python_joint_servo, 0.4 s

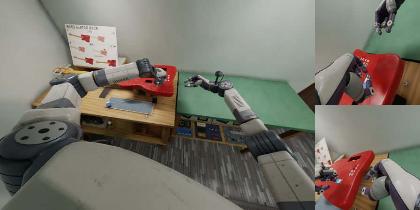R joints 59 8 -57 46 116 -45 -1, 680 93 969, -34 85 -41, 93 37 0, 10, tips 15 29 125, 16 65 125, 6 44 74, -10 40 66, -21 39 59. L joints 57 56 -64 107 43 -57 32, 609 252 966, 17 10 -98, -93 34 -13, 10, tips 18 -29 107, 18 -65 107, 6 -43 74, -10 -41 66, -22 -39 59. Torso joints 736. Base. Head 26 53. Camera 117 32 1439, 54 26 -80, 44 -90 0
right.servo_j([1.024, 0.148, -0.988, 0.795, 2.025, -0.778, -0.013])
right.gripper.move(0.010)
right.move_thumb(0.015, 0.029, 0.125)
right.move_index(0.016, 0.065, 0.125)
right.move_middle(0.006, 0.044, 0.074)
right.move_ring(-0.010, 0.040, 0.066)
right.move_little(-0.021, 0.039, 0.059)
left.servo_j([1.004, 0.985, -1.120, 1.863, 0.756, -1.000, 0.552])
left.gripper.move(0.010)
left.move_thumb(0.018, -0.029, 0.107)
left.move_index(0.018, -0.065, 0.107)
left.move_middle(0.006, -0.043, 0.074)
left.move_ring(-0.010, -0.041, 0.066)
left.move_little(-0.022, -0.039, 0.059)
torso.move(0.736)
base.move(0.000, 0.000, 0.000)
head.move(0.453, 0.925)

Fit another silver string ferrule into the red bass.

right.move_index(0.015, 0.064, 0.126)
left.servo_j([0.895, 1.126, -1.155, 2.119, 0.484, -0.933, 0.530])
left.move_index(0.018, -0.064, 0.107)
left.move_middle(0.006, -0.044, 0.074)
left.move_little(-0.021, -0.039, 0.059)
head.move(0.451, 0.925)
